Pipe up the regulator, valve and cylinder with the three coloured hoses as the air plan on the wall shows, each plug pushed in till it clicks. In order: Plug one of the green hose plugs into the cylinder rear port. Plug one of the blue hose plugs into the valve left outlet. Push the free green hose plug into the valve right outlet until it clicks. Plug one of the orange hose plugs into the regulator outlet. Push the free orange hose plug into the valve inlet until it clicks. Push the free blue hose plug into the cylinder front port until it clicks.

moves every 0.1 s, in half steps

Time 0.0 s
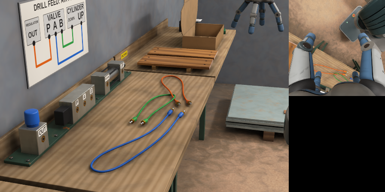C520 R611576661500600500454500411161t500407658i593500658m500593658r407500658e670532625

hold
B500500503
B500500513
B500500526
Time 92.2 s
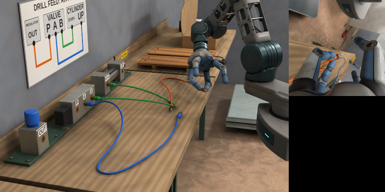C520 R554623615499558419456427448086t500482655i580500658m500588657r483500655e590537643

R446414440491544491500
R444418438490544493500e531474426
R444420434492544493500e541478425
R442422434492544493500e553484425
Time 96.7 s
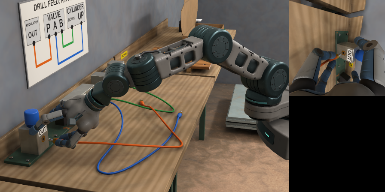C520 R437626517433571520472451582087t500482655i580500658m500588657r483500655e543563529

Re494478496
Re494476496
Re494476498
Re494480498
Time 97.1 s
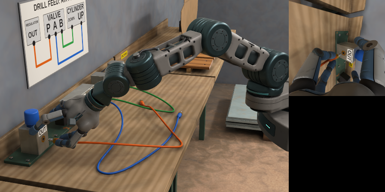C520 R437626517433571520472450582087t500482655i580500658m500588657r483500655e542558528

Re494484498
R500498500
Re498494500
hold
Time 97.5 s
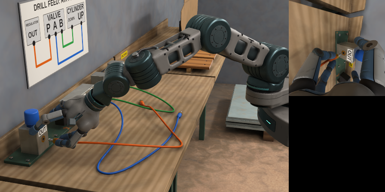C520 R437626517433571520472451582087t500482655i580500658m500588657r483500655e541556528

hold
hold
hold
R498498500
R494498502
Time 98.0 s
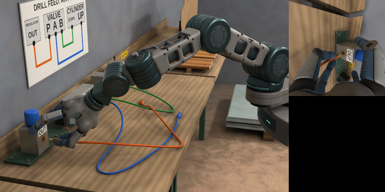C520 R436626517433571520472451582087t500482655i580500658m500588657r483500655e541556528

R492498501500500498500
R490496503
R490494503498500498500
R488496503498498498500
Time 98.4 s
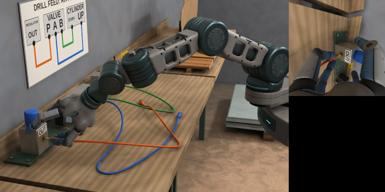C520 R434626518434572519471451583087t500482655i580500658m500588657r483500655e540557529

R490500503
R492502503
R494502504
R496502506
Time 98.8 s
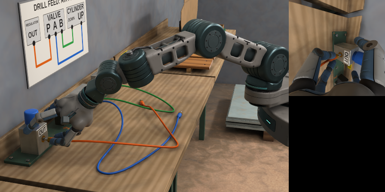C520 R432626519434573519470452582087t500482655i580500658m500588657r483500655e538559530

R496504506
R496504504
R494500502
R492496501
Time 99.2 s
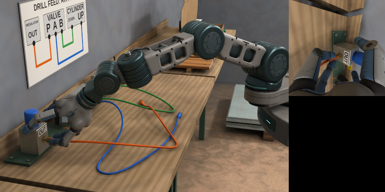C520 R431626519434573519470452582086t500482655i580500658m500588657r483500655e538560530

R492496501
hold
hold
R490500503
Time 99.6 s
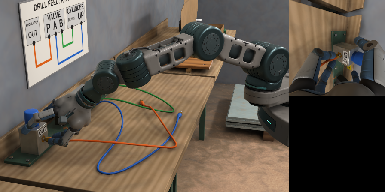C520 R431626519434573519470452582086t500482655i580500658m500588657r483500655e537561530

R486498507
R479498513
R477498516
R475496520
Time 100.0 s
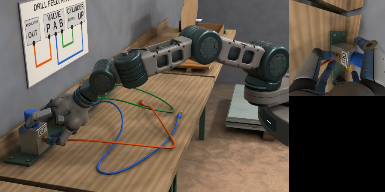C520 R429626520435574519469452582086t500482655i580500658m500588657r483500655e536564531

R470498524500502502500
R468498526
R472500526
hold
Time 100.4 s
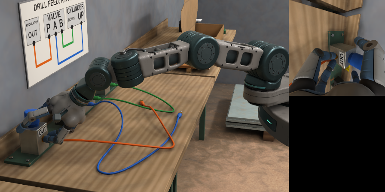C520 R427626521436574518468453582085t500484654i580500658m500588657r485500654e534568532

hold
R485502521
R489502515
R491502515
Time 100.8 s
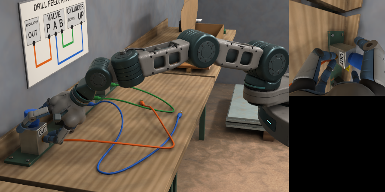C520 R427626521435574518469453582085t500484654i580500658m500588657r485500654e534567532

hold
R489502515
hold
hold
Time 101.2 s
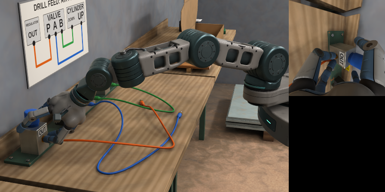C520 R427626521435574518469453582085t500484654i580500658m500588657r485500654e534566532

R497504510t500504498i495500499m500494500r520500488
R506502504t500493503i489500500m500488500r493500503
R514490501i489500500m500488500
R526478502i488500500m500488500
